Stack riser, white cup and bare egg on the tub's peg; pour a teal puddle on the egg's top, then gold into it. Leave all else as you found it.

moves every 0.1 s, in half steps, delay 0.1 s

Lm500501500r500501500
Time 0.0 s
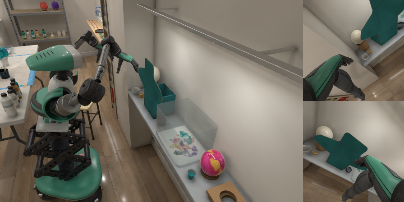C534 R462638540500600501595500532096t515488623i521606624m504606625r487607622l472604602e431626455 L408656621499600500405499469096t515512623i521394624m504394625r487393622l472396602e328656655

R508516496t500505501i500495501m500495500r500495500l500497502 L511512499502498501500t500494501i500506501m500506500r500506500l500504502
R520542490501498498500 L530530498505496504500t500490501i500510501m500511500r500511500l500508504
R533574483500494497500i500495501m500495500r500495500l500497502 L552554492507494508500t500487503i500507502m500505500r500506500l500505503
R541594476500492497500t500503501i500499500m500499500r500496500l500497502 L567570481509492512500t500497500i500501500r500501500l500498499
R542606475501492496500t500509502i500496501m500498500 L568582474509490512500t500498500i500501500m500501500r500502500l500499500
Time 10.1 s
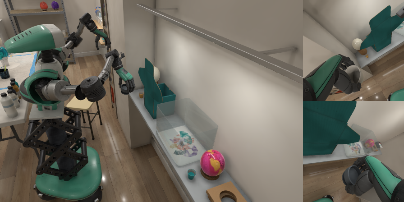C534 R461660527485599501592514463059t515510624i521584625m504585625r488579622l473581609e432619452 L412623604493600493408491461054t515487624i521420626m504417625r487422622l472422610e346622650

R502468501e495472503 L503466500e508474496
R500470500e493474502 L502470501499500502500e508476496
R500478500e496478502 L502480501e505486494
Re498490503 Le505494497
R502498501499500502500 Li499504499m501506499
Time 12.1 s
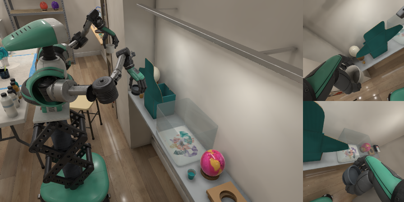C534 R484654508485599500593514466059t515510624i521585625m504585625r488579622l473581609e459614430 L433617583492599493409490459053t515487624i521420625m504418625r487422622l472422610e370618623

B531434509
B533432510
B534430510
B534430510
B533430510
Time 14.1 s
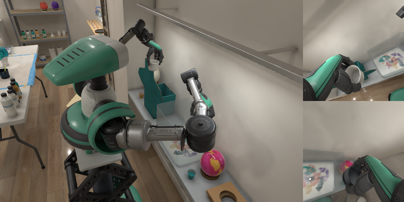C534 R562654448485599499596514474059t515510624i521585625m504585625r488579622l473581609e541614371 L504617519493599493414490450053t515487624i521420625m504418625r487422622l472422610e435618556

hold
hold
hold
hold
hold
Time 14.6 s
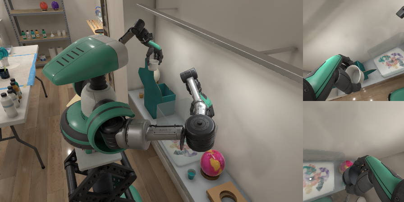C534 R562654449485599499596514474059t515510624i521585625m504585625r488579622l473581609e541614371 L504617519493599492414490451053t515487624i521420625m504418625r487422622l472422610e435618556

R496516513501504501500e501496513
R496538527503510503500t499513499i500493500m501494499e503492525
R496558544506518509500t499514499e504490544
R497568557507526510500t500515499i500491500m501493499r500499500l500499500e505500557
R491574565504532507500e507516575
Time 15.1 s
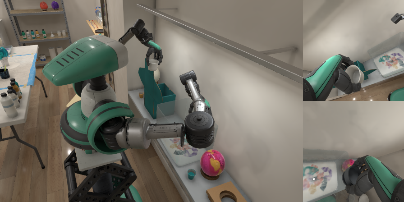C534 R561662455481598502592519467059t514510624i521584625m504585625r488579622l473581609e542613379 L504616519493599492414490450053t515487624i521420625m504418625r487422622l472422610e435618555

R485580568500536500500e504528586
R481582566496536496500
R480580562492532491500
R477580554486528489500e481522603
R477572548483526483500e473518603
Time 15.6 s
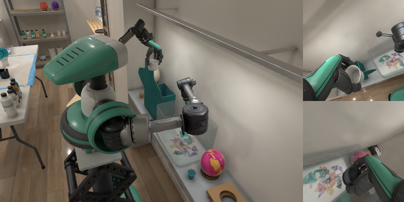C534 R557683471483599504579516441059t514510624i521584625m504585625r488579622l473580609e540620403 L504617519493599492414490450053t515487624i521420625m504418625r487422622l472422610e435618556

R479570541483524480500e467524595
R479572532483520480500t502516499i499492500
R486562520487512487500
R493546510493506493500
R500528503
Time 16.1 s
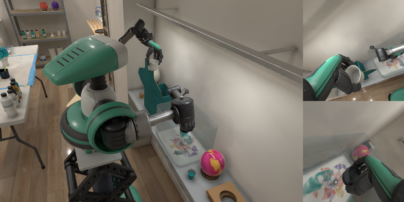C534 R553700479496600492569497428059t515511624i521584626m504585625r488579622l473580609e533628421 L504617519493599492414490450053t515487624i521420625m504418625r487422622l472422610e435618556

R500514500
R500504500
hold
R499500499500502500500
hold
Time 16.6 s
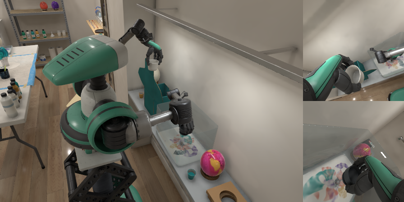C534 R553703479497600492568496427059t516511624i521584626m504585625r488579622l473580609e533629422 L504617519493599492414490451053t515487624i521420625m504418625r487422622l472422610e435618556

R500498500
hold
hold
R497522503501500499500
R496548504
R493570504503500497500
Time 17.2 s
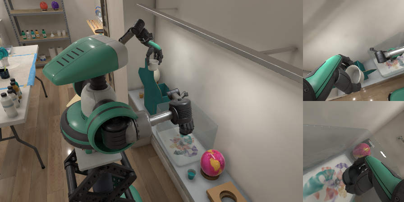C534 R553706480498600493568496427059t516511624i521584626m504585625r488579622l473580609e532632423 L504617519493599492414490450053t515487624i521420625m504418625r487422622l472422610e435618556

R496574504e487558507
R496566504503498497500e487564501
R497550503e487554499
R499524501e493528499
hold
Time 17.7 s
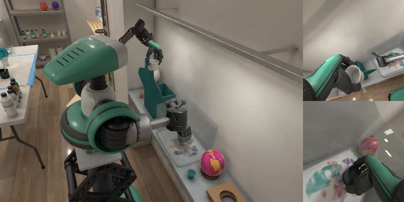C534 R552721481499600494568496427059t516511624i521584626m504585625r488579622l473580609e529644424 L504617519493599492414490451053t515487624i521420625m504418625r487422622l472422610e435618556

R500500500
hold
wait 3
R499504499500502500500 Lr501502499
R500508497e497514500
R500512497500502500500e496520499
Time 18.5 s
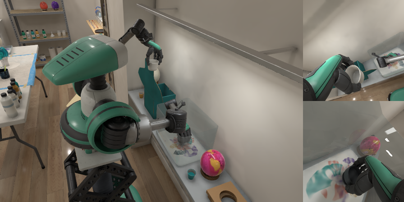C534 R552722481499600494568496426059t516511624i521584626m504585625r488579622l473580609e528645424 L504617519493599492414490450053t515487624i521420625m504418625r488422621l472422610e435618556

R501510499e496520499
R500510500e496518499
R497510500e494516500
R497512500e494516500
R500510500e494516500
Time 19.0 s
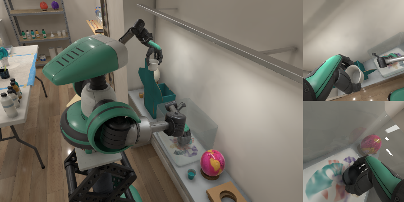C534 R552725480499600494567496426058t516511624i521584626m504585625r488579622l473580609e527649423 L504617519493599492414490451053t515487624i521420625m504418625r488422621l472422610e435618556

R500512500t499515498e494518500
R500510500e494518497
R499512501e493516499
R500510500e494514500
hold
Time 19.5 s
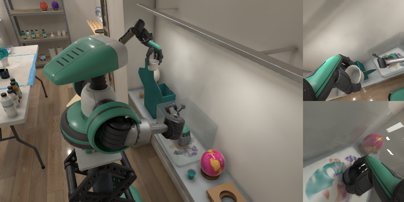C534 R552728480499600494567496426058t515511624i521584626m504585625r488579622l473580609e526653423 L504617519493599492414490450053t515487624i521420625m504418625r488422621l472422610e435618556

hold
hold
Rt501515498
hold
Rt501508500i499496500m500496500 Lt500489499i500503500r500501500
Rt500500501i500499500m500499500
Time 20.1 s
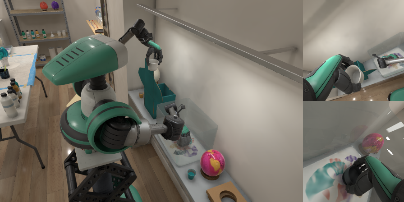C534 R552728480500600494567496426059t515511624i521584626m504585625r488579622l473580609e526653423 L504617519493599492414490451053t515487624i521420625m504418625r488422621l472422610e435618556

Rt500499500i500501500m500501500r500501500l500501500
Rt500499500i500502500m500502500r500502500l500502500
Rt500499500i500503500m500503500r500503500l500503500
Rt500498500i500503500m500503500r500504500l500504500
R499498499t500491500i500508500m500508500r500513500l500509499
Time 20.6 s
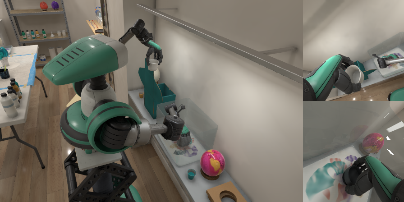C534 R552728481499600494567496426065t515508624i521587626m504588625r488581622l472584609e526654423 L504617519493599492414490450053t515487624i521420625m504418625r488422621l472422610e435618556

Rt500488500i500511500m500511500r500516500l500512497
R500482500i500508500m500507500
R500456497503502500500t500496500m500503500
R501426493504502501500
R503404486508502503500r500501500e541450462
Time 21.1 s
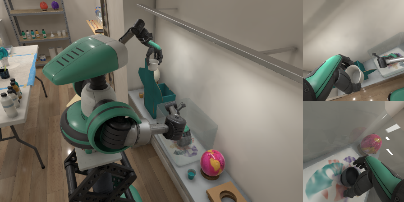C534 R552721480499600496567497426086t515496624i521598626m504597625r487597622l472595606e529650420 L504617519493599492414490451053t515487624i521420625m504418625r488422621l472422610e435618556

R504390479510504504500e547424456
R504386473513504507500e547404451
R504386467514504509500e541394445
R504386465516504510500e531390438
R507388459516504510500e522390434 L506510494500498500500e497496497
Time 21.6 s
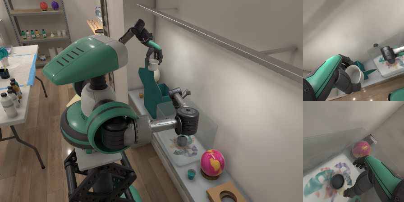C534 R553693474494600508564509424086t515496625i521598626m504597625r487598622l472596606e540628407 L504617519493599492414490451053t515487624i521420625m504418625r488422621l472422610e435618556

R510390456518506510500e510388428 L518528487499492499500e492492500
R513394448520506509500e503402415 L535550476497484494500e497492500
R517398441520506506500e501430404 L551568469494478491500e508500500
R526416429520504500500 L561580465494472491500
R537440415518504493500 L568582464494468494500
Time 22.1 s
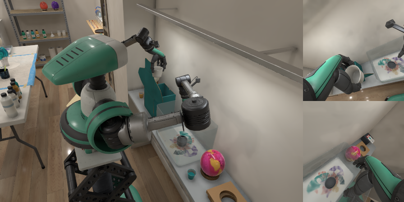C534 R556667461491596525560525425086t515496625i521598626m504597625r487598622l472596606e541607385 L513630513498599489421492439053t515487624i521420625m504418625r488422621l472422610e437618555

R547470405514506489500 L570580459497466497500e571506481
R551500401509506486500 L567578457500464503500e577484472
R550520400503508486500 L560574455504462504500e578468465
R549530398500510486500 L555568456506462506500e582462455
R544534400497510489500 L550566456508464506500e581460448
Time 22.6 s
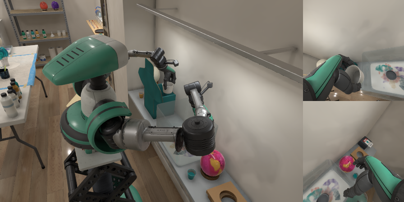C534 R569667437504595532559524423086t515496625i521598626m504597625r487598622l472596606e537610358 L529649503500599489444491417053t515487624i521420625m504418625r488422621l472422610e456614548

R540538401494510491500 L547566454510466507500
R536544403490510493500 L544566451511464509500
R530554403489512494500 L538572448513464507500
R527558405487510496500e485520470 L538574448514464506500e573434397
R526562407486510494500e475530457 L537580449513464501500e568430387
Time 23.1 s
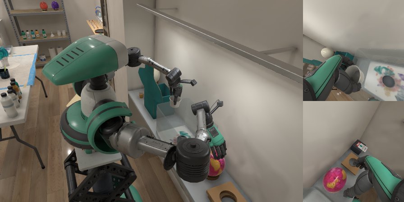C534 R578679412511596524553515416086t515496625i521598626m504597625r487598622l472596606e530617343 L539668491494600499472497404053t515487624i521420625m504418625r488422621l472422610e477610529

R525556405487508493500 L540576458510460496500t501490499e561480400
R522554403489508494500 L538590454501462493500e558556425
R523538418490506496500 L543592463499464487500e546564438
R520518435493504496500 L541594473496468484500
R512506455 L531588483494474486500
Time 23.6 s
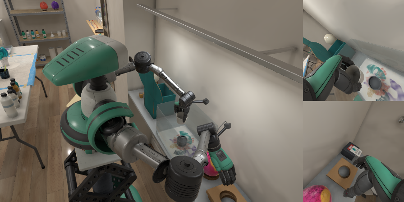C534 R584690390517597515549505413086t515496625i521598626m504597625r487598622l472596606e523623334 L550689481501600501505501400053t516487624i521420625m504418625r488422621l472422610e490616509

L517568492496482490500
L507542499497490494500e503540497
L503524500e499530504
L500512503e497520508
R500500500 Le499506504
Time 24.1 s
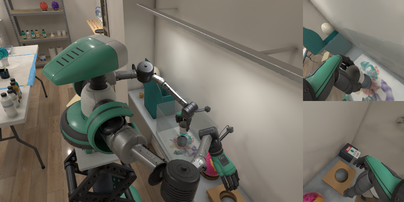C534 R585690388517597515548505413086t515496625i521598626m504597625r487598622l472596606e521623332 L553700480506600499514498401053t516487624i521420625m504418625r488422621l472422610e491625507

hold
hold
hold
L499524499497500503500e499530501
L497550497494500506500t499490499e499552499
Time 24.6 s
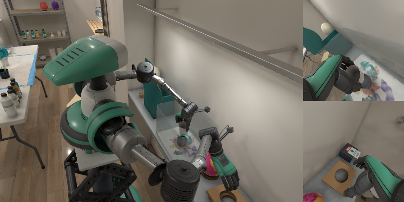C534 R585690387517597515548505413086t515496625i521598626m504597625r487598622l472596606e521623332 L553701480506600499513498401053t516487624i521420625m504418625r488422621l472422610e491627507

L497568497493500507500e497566494
L500566497496500504500e494566491
L499560499e493562490
L497552500e492552491
L499536501500500500500e493536493
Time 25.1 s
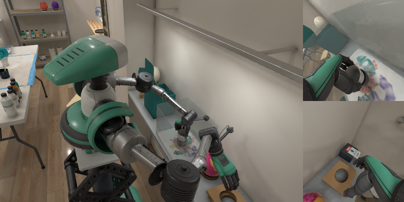C534 R585690387517597515548505413086t515496625i521598626m504597625r487598622l472596606e521623332 L553717479502600495514495401053t516487624i521420625m504418625r488422621l472422610e490643505

L499524501e494526494
Le497514497
L500504500
hold
hold
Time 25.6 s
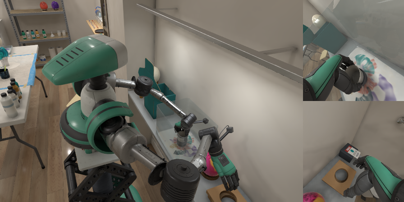C534 R585690387517597515548505413086t515496625i521598626m504597625r487598622l472596606e521623332 L552719479502600495513495401054t515487624i521420625m504418625r488422621l472422610e489646504

L500502500t499492499i500503500m500504500r500501500
L500500500t500497500i500501500m500501500r500501500
Lt500501500i500499500m500499500r500499500l500499500e499508501
Lt500501500i500498500m500499500r500498500l500498500
Lt500502500i500498500m500498500r500497500l500497500
Lt500502500i500497500m500498500r500497500l500497500
Lt500506500i500494500m500494500r500493500l500493500
L499494501t500510500i500489500m500490500r500487500l500489499
